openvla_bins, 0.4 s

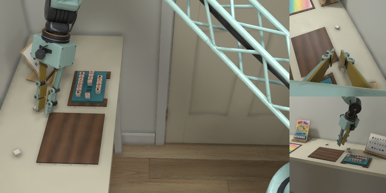R -343 30 1340, -24 89 38, -84 -38 38, 26. Base. Camera 1035, 1 -71 -70

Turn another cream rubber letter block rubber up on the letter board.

97 176 77 99 142 176 43 128 128 128
